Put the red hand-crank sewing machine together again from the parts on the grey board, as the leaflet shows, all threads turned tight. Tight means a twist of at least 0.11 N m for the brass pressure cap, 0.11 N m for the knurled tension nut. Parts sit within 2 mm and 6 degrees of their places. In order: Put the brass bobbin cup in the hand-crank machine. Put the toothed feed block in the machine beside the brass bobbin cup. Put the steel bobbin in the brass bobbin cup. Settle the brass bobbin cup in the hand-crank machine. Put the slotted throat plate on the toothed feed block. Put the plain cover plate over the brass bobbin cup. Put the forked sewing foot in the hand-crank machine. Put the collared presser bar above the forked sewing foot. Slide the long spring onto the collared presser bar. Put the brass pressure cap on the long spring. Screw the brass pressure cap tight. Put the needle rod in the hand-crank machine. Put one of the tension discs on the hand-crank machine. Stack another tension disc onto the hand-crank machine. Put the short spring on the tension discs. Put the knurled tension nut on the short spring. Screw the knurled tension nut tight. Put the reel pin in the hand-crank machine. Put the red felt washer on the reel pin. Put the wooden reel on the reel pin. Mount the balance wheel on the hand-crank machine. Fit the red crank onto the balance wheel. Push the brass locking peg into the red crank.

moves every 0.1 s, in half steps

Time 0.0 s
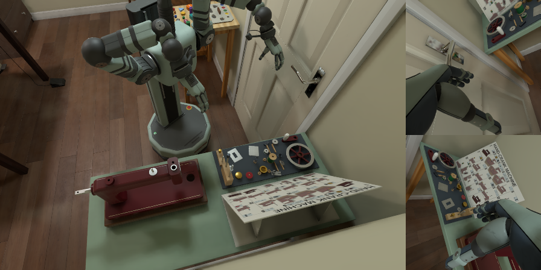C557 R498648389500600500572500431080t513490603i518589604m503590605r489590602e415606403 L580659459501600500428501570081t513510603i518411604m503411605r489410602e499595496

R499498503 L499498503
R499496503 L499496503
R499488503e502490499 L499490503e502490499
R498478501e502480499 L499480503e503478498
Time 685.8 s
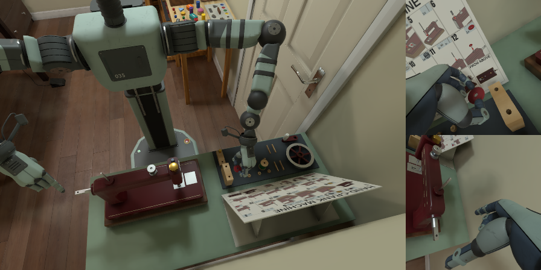C557 R401632303500600501583500444061t513490603i513590604m505537562r492534555e327578360 L535682334469594486463501593013t514479590i514443592m505463556r492466550e559600421

L428426490500506500500
L428428490500506500500
L426428489500506500500
L424428491
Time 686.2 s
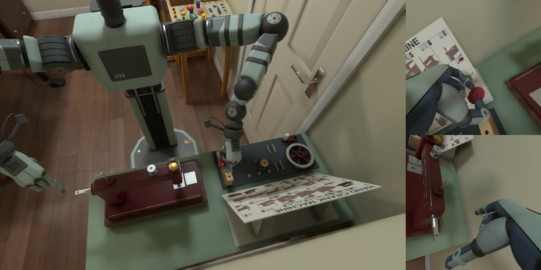C557 R401633303500600501583500444061t513490603i513590604m505537562r492534555e327578360 L519666331468594488467501594013t514479590i514443592m505463556r492466550e557591416

L424432491500504500500
L423434489502506499500
L420436488502506499500
L416442489500506500500e454442449
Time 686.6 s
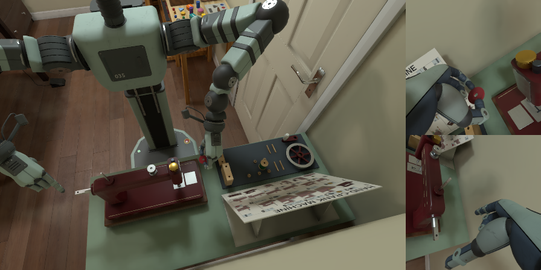C557 R401633303500600501583500444061t513490603i513590604m505537562r492534555e327578360 L501651328469594489470501595013t514479590i514443592m505463556r492466550e550576405

L412448487e446446444
L409456486501504502500
L405464484500504500500
L406474481500504500500
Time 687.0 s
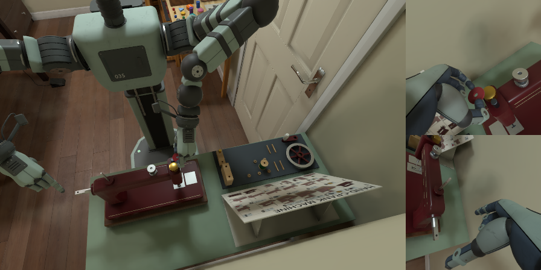C557 R401632303500600501583500444061t513490603i513590604m505537562r492534555e327578360 L481641324468594490473501596013t514479590i514443592m505463556r492466550e535564393

L402480476
L402484476498504501500
L401488477
L402490476e412494451
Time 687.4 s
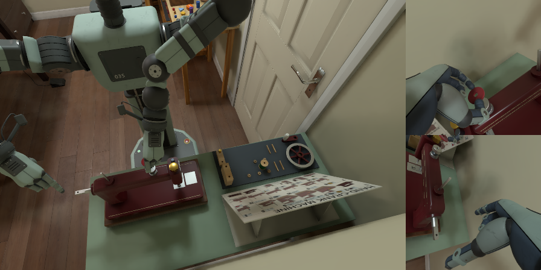C557 R400633303500600501583500444061t513490603i513590604m505537562r492534555e327578360 L459638318468594491476501597013t514479590i514443592m505463556r492466550e516557381

L405492477e415500456
L410494476e415504463
L421496478
L433498482
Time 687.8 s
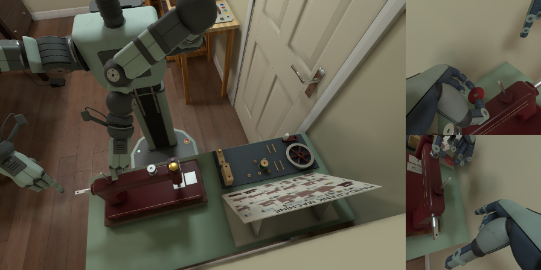C557 R400633303500600501583500444061t513490603i513590604m505537562r492534555e328578360 L439637312468594491475501597013t514479590i514443592m505463556r492466550e497558373

L448498487500500500500
L463498491
L482498498
L497498502
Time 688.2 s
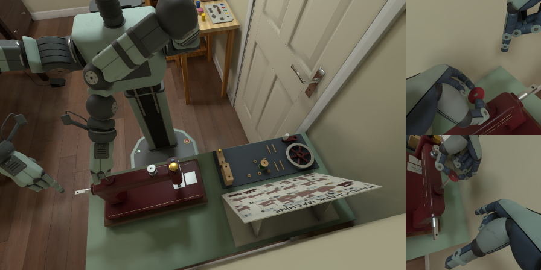C557 R400633303500600501583500444061t513490603i513590604m505537562r492534555e328578360 L430637310468594491475501597013t514479590i514443592m505463556r492466550e489559371

hold
hold
hold
hold
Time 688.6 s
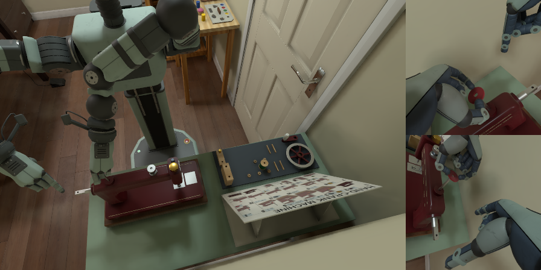C557 R400633303500600501583500444061t513490603i513590604m505537562r492534555e328578360 L430637310468594491475501597013t514479590i514443592m505463556r492466550e489559371

hold
L502498503
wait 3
L502498503496500501500
L503498505493500500500
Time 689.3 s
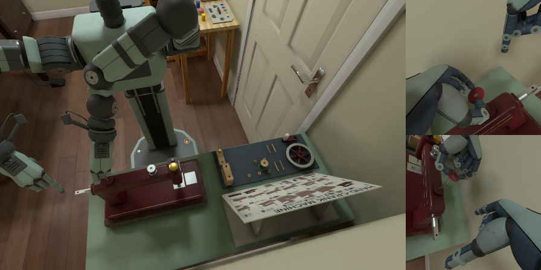C557 R400633303500600501583500444061t513490603i513590604m505537562r492534555e328578360 L430637310468594490476502597013t514479590i514443592m505463556r492466550e489559371

L503498505492500498500
L502500503492500498500
L502500503490500499500
L503500505489500498500
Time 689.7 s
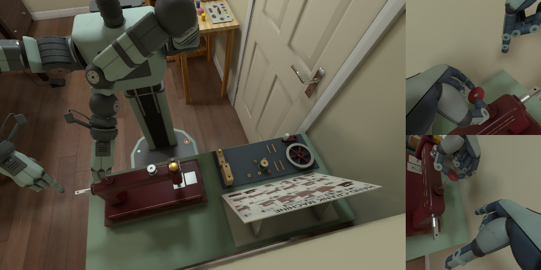C557 R400633303500600501583500444061t513490603i513590604m505537562r492534555e328578360 L430637310469594484476509597013t514479590i514443592m505463556r492466550e488558371

L503498505492500498500
L502498503493500500500
L504498502
hold
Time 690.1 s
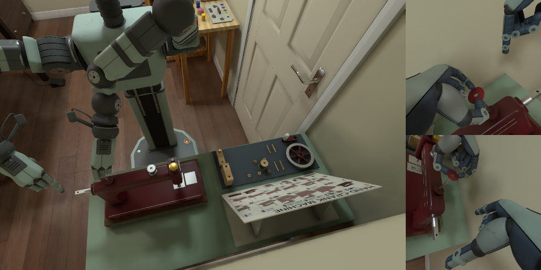C557 R400633303500600501583500444061t513490603i513590604m505537562r492534555e328578360 L430637310469593479476514596013t514479590i514443592m505463556r492466550e487558371

hold
hold
L499500503
L498504504
L499506506501500497500
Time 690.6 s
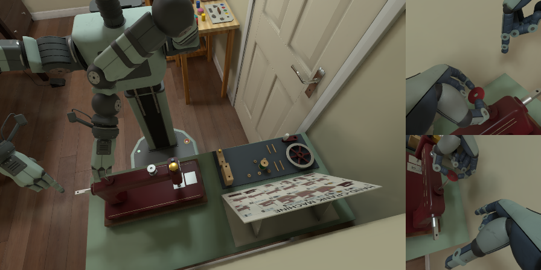C557 R400633303500600501583500444061t513490603i513590604m505537562r492534555e328578360 L430637310470593479476514596013t514479590i514443592m505463556r492466550e487558371

L501506504
L502504503
L502504503
L502504503
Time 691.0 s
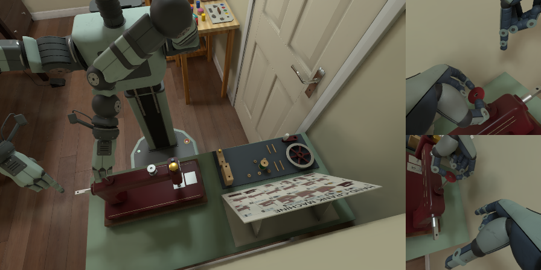C557 R400633303500600501583500444061t513490603i513590604m505537562r492534555e328578360 L430639310471593479476514596013t514479590i514443592m505463556r492466550e486558371

L501504502
L501506502
L502508503
L501510504
